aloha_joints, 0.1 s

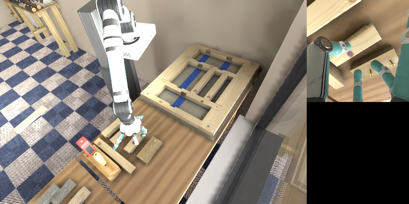R joints 64 49 88 0 43 -51, 319 -539 84, 0 0 -100, 97 -24 0, 53, tips 0 -34 146, 112 -36 130, 21 28 147, -20 28 146, -113 -37 129. Torso joints 732. Base. Camera 663 -887 900, -32 55 -77, 92 37 -11
[1.124, 0.849, 1.534, 0.004, 0.758, -0.887, 0.33, 0.000, -0.034, 0.146, 0.112, -0.036, 0.130, 0.021, 0.028, 0.147, -0.020, 0.028, 0.146, -0.113, -0.037, 0.129, 0.732, 0.000, 0.000, 0.000]

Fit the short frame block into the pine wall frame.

[1.142, 0.866, 1.516, 0.005, 0.757, -0.905, 0.33, 0.000, -0.034, 0.146, 0.114, -0.038, 0.127, 0.021, 0.028, 0.147, -0.020, 0.027, 0.146, -0.113, -0.037, 0.129, 0.732, 0.000, 0.000, 0.000]
